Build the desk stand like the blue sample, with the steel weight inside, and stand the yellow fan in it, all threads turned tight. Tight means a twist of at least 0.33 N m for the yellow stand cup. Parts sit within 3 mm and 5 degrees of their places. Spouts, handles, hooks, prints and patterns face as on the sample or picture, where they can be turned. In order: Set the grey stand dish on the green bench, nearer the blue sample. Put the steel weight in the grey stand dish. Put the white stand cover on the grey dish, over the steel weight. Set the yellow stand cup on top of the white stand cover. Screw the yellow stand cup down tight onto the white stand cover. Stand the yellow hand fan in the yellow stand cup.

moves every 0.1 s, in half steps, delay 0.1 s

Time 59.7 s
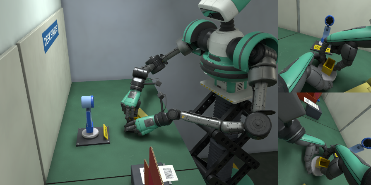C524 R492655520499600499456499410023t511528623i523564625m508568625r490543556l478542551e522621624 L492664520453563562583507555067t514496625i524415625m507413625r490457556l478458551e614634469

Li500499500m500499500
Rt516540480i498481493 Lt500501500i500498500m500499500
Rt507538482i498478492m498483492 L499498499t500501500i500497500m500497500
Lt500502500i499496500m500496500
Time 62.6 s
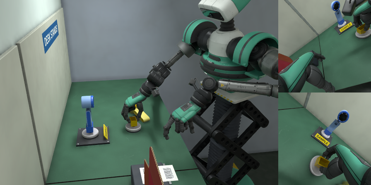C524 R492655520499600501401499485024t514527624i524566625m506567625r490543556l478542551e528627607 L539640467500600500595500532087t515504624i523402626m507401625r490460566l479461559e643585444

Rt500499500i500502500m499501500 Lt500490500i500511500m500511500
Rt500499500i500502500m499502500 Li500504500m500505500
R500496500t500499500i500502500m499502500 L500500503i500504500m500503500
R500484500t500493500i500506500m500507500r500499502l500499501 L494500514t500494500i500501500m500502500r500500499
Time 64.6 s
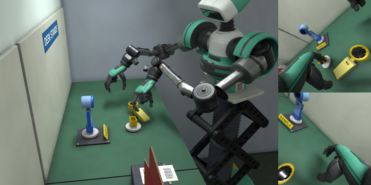C524 R465640585500600500406500467065t515507624i524587625m507587625r490540566l478539560e534609663 L502647542513597480585500552066t515494624i523413626m507413625r490459566l479461559e563611494

R473496564500496500500 L469506569499498499500e463460566
R482496542 L479504545500498500500e475466543
R490496524 L488502525e487478527
R497500511 L494502511500500500500e494490511
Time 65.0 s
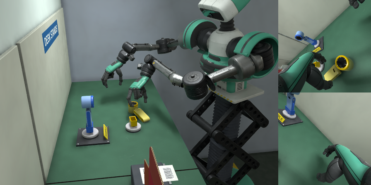C524 R461640595500600500406500465065t515507624i524587625m507587625r490540566l478539560e537604669 L497648553514597478584500554066t515494624i523413626m507413625r490459566l479461559e558605504

hold
L500500500
hold
hold
hold
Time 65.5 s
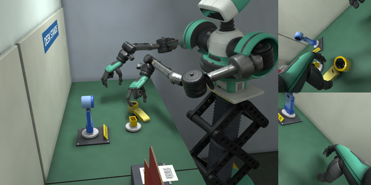C524 R461640596500600500406500465065t515507624i524587625m507587625r490540566l478539560e538603670 L496648553514597478584500554066t515494624i523413626m507413625r490459566l479461559e557604505

L501506499t500496500i500505500m500505500
L502514496i500509500e500496494
L503524492t500496500i500504500m500505500e499492490
L506532489499500499500t500496500i500504500m500505500e500498492
L507536490t500496500i500503500
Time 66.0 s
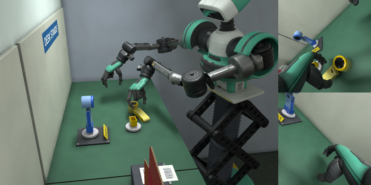C524 R460640596500600500406500465065t515507624i524587625m507587625r490540566l478539560e537603670 L497652552514597478584500554056t515490625i523419626m506418625r490459566l479461559e557603503

L506536492499500499500t500496500m500503500
L504530493499500499500t500498500
L504524493t501491499i500505499m500505499r500500498l500500499
L504518496t500498500i500501500m500501500r500501500l500501500
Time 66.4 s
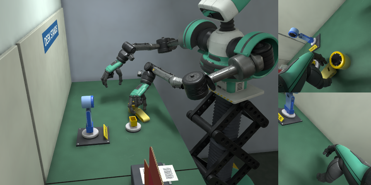C524 R461640596500600500406500465065t515507624i524587625m507587625r490540566l478539560e537603670 L498659550515596477584500554048t515485624i523423626m506422625r490459566l479461559e559606503

L503510497i500499500m500499500l500500501
L501504499r500500501l500500501
hold
Lt500501500
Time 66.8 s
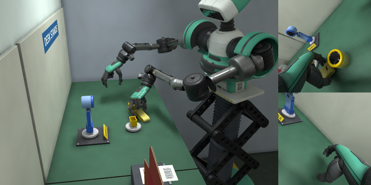C524 R461640596500600500406500465065t515507624i524587625m507587625r490540566l478539560e537603670 L498661550515596477584500554046t515483624i523423625m506422625r490460566l479461560e559607503

hold
Lt500497500i500503500m500503500
L500500500t500491500i500508500m500508500
L500502500t500497500i500501500m500501500
Lt501487498i500506499m500506499r500500498l500500498
Lt502476493i499510497m499510496r500500497l501500497
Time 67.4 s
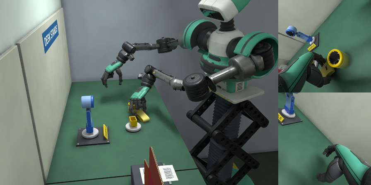C524 R461640596500600500406500465065t515507624i524587625m507587625r490540566l478539560e537603670 L498661550515596477584500554038t515479625i523427625m506426625r490460566l479461560e559607503

Lt503468489i499516496m499515495
L501496499r500500497l501499497
L501484499t503469489i498517496m500516495r500500497
L500468497500498503500l500500498
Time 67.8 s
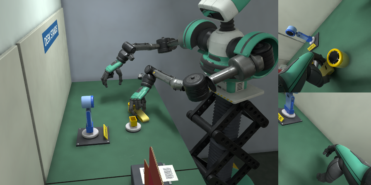C524 R460640596500600500406500465065t515507624i524587625m507587625r490540566l478539560e537603670 L498661550515596477584500554032t515475624i524428625m506428625r490460562l479460556e559607502

L500444489505488514500r500500497l500500498
L502428476512478530500l500500498e505486456
L504434460518470541500e514494439
L504448449520466547500r499499498l500499498e524506435
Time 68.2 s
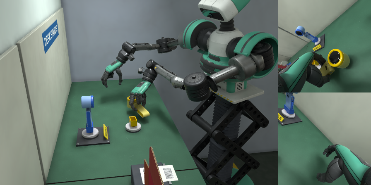C524 R460640596500600500406500465065t515507624i524587625m507587625r490540566l478539560e537603670 L498649547502599484578508562032t515475624i523429625m507428625r491460559l479460554e560605494

L503460445522464549500e530514441
L504468446520464547500e532516447
L504474449520464547500r500499499l500499499
R500500500 L504476449522464549500
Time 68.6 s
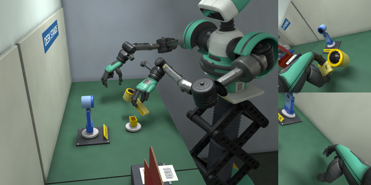C524 R460640596500600500406500465065t515507624i524587625m507587625r490540566l478539560e537603670 L498641536470595496554520582032t515475624i523429625m507428625r490459557l478459552e567608482

L504478449522464549500
L504478449520464547500r500499499
L501478449520464547500e529518478
L501480449522464549500e526516481
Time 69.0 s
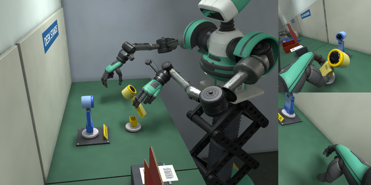C524 R460640596500600500406500465065t515507624i524587625m507587625r490540566l478539560e537603670 L497636525439579499523520595032t515475624i523429625m507428625r490458556l478458551e574613476

L501480446520464547500e533530488
L500480445519466546500e541550499
L500484445516472540500e544550502
L501490452513476531500e537542504
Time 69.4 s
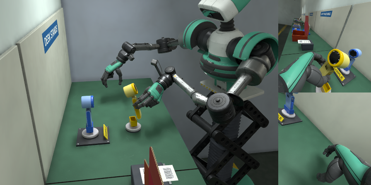C524 R460640596500600500406500465065t515507624i524587625m507587625r490540566l478539560e537603670 L496631514417555491494507600032t515475624i523429625m507428625r490458556l478458551e582621475

L501500469509484521500e527530508
L500512489504490513500e517524512
L500510500e508514509
L501504501
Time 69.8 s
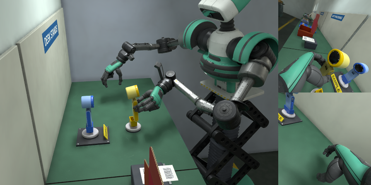C524 R460640596500600500406500465065t515507624i524587625m507587625r490540566l478539560e537603670 L496631508411544485484500599032t515475624i523429625m507428625r490458556l478458551e586626477

hold
hold
L498500510
L495500521497498500500e491512525
